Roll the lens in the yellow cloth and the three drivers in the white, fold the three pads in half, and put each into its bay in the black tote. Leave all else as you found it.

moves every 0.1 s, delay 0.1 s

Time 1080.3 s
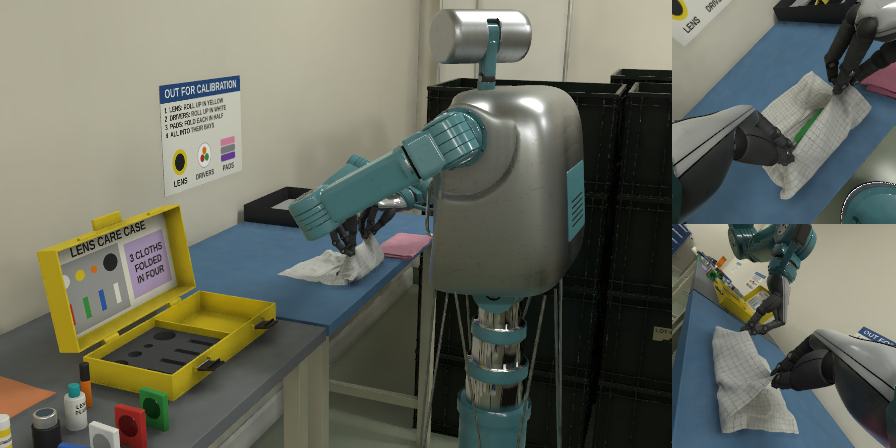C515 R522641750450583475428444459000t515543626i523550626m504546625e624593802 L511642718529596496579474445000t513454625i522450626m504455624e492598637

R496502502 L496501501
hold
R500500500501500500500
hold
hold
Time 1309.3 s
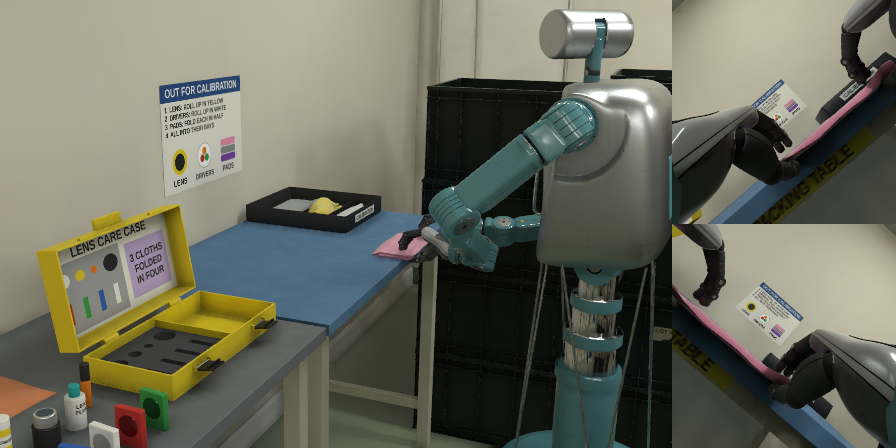C515 R568657801422559521443420516022t515530623i521565624m504569625e690633792 L552657761431560541551580469026t515473624i521432625m504431626e570608679

hold
hold
R499500501499500497500e500501491 L500500500499500497500t500499500
R499499501498500494500t500501500i500499500m500499500e500502481 L499499500497500495500t500495500i500503500m500502500
R500498500498500493500t500504499e500501483 L499498501496500494500t500499500i500499500m500500501
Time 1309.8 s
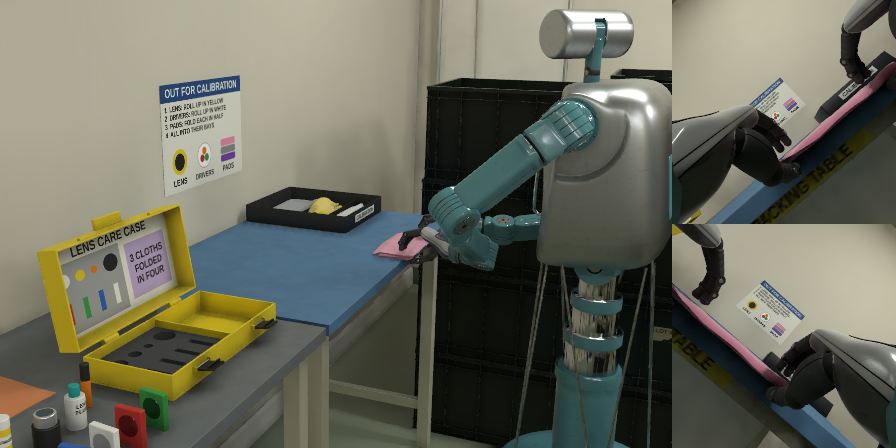C515 R568657801424562521440422516029t515525625i521569625m504569625e690634791 L552657761433562541553579468029t515475624i521431625m504431625e569607679

R499497500499500493500t500501500m500498500 L499499501496500493500t500496500i500503500m500502500
R499499500499500494500t500502499m499500500 L499500501497500494500t500500501i500502500m500502500
R499501500498500494500t500505499i500498500m500499500 L499499501497500495500t500498500i500502500m500502499
R500501500499500496500t500501500i500501500m500501500 Lt500493498i500504499m500503499
R500500500500500498500t500503500i500499500m500499500 Lt500501500i500500501m500501500
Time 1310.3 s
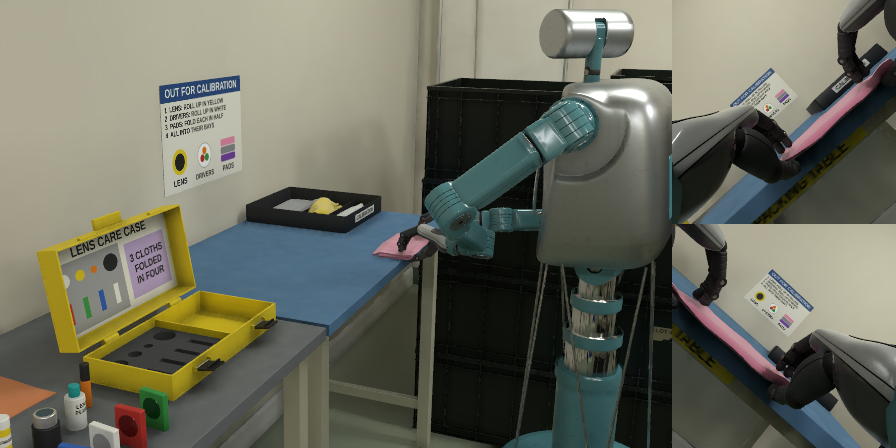C515 R568656801432571519432429519023t515530623i521567625m504568625e689633793 L552656761440571536561570463023t515471624i521434625m504433625e567604678

Rt500497501 L500500499500500499500i500499500
Rt500501500m500499500 Lt500504501i500499501
Rt500499500m500498500 L500500500t500499500i500502500
Rt500502500m501500500 Lt500494499i500505499m500502500
Rt500506499i500497500m500498500 Lt500499500i500501500m500501500
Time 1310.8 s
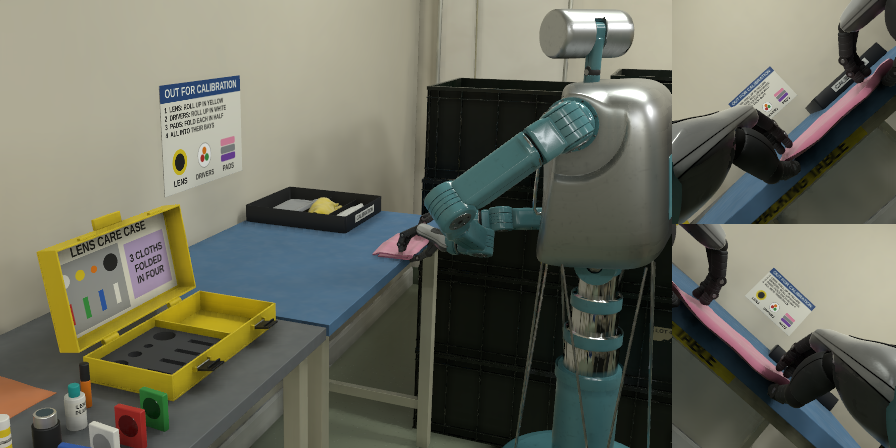C515 R568657801433571519431430519022t515529624i521566625m504566625e689633795 L552656761440572536561570463021t515471624i521435626m504434625e567604677

Rt500500501i500499500 Li500501500
Rt500500501i500497500m500496500 Lt500501500
R501499500t500501500i500499500m500499500 Lt500496499i500503499m500502499
Rt501511497i500494499m500497499 L500499500t500498500i500503500m500503500
Rt500503500i500497501m500496501 L500499500500500501500t500498500i500502500m500501500
R500499500t500502501i500497501m500496501 L500499500t501491497i500506498m500502499
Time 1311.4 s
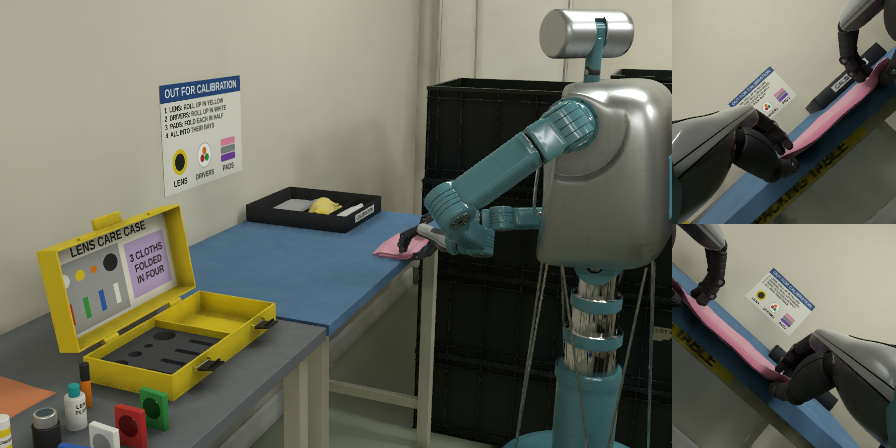C515 R568656801433571519431430519014t515534624i521563625m504563625e689633795 L552656761440572536561570463015t515467624i521439625m504437625e567604677

Rt499499501i500497500m500496500 Lt500497500i500504500m500504500
R500499500500500501500m500498499 L501499500t500499501
R500499499t501511496i499491497m500495498 Li500501501m500503501
Rt502521492i499486495m500493497 Lt500498501i500504500m500504500
Rt503526488i499483493m500491496 Lt500496500i500505500m500505500
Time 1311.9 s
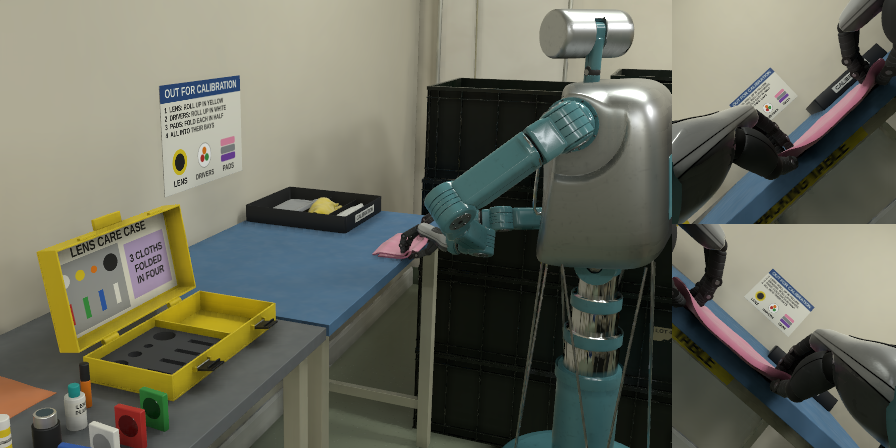C515 R568656801432571519432429519005t515538624i521557625m504558625e690633795 L552656761440571536561570463008t515465624i521443625m504441625e567604677

L500499500t500495500i500505500m500505500
Lt500494500i500506500m500505500
Rm501492497 Li500507499m500505500
Rt503525489i499483493 Lt500497499i500508498m500506499
Li500504499m500507499
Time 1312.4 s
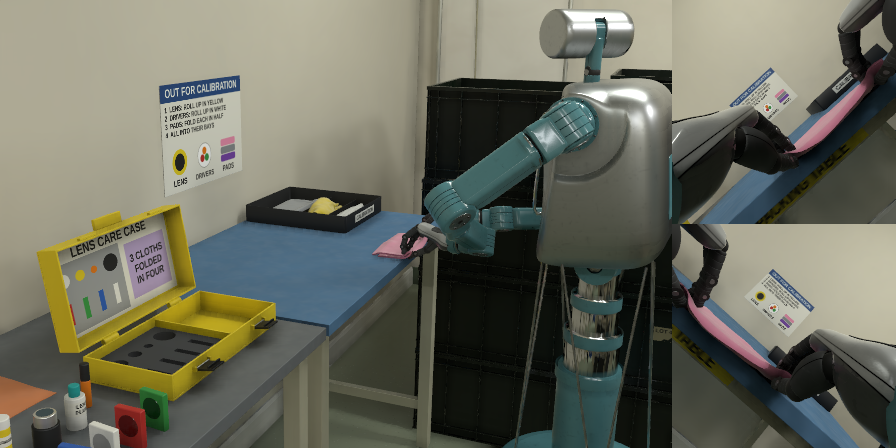C515 R568656801432571519432429519002t515539623i521556625m504556624e690633795 L552656761440571536561570463002t515464626i521446627m504446626e567604677

Rm501492496 Lt500486496i499509497m500504498
Rt503526488m501491496 Lt502474491i498515494m501506496
Lt503465485i497521490m501509494
Ri498483492m500491496 Lt503464484i496522490m501511494
hold
R500498500 L500499500
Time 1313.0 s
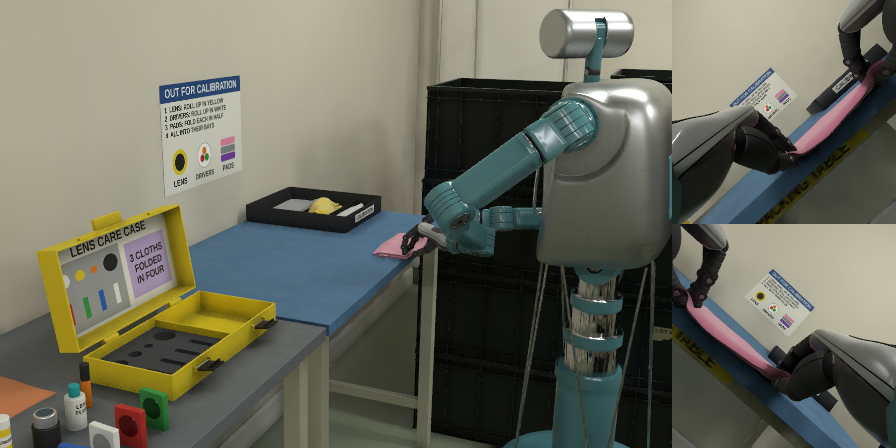C515 R568656801432571519432429519002t515539624i520556625m505555625e690633795 L552656761440571536561570463000t516464626i522449626m505449626e567604677

R500495501500500499500 L500497500500500499500
R499493501499500498500 L499493500499500498500
R498491501499500496500 L498491501498500497500
R497489501499500496500 L496489501498500496500e492489499
R496488502499500496500 L496487502498500496500
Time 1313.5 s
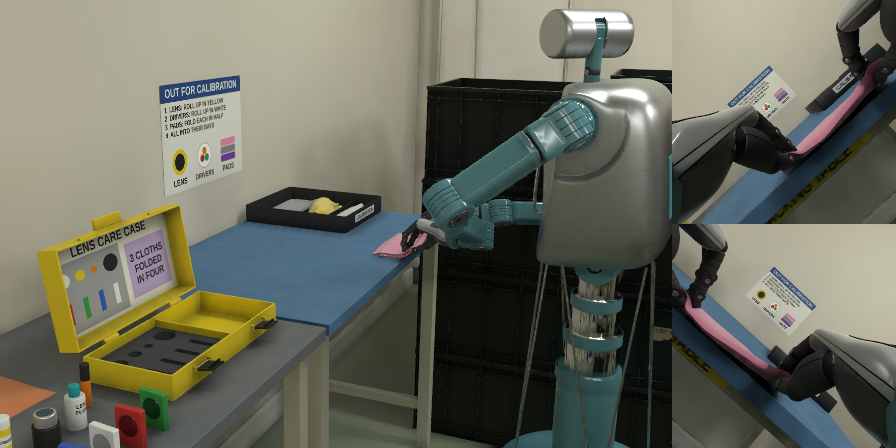C515 R568652801435574518429432519002t515539624i519556625m505555625e689632800 L552653761442574535563567462000t516464626i522449626m505449626e565602676

R496486502499500495500 L496486502497500496500
R496486502498500494500 L496486502497500496500
R496486502498500494500 L495485502497500496500
R495485502499500495500 L495485503497500495500
R493482503499499494500 L493483504497500494500
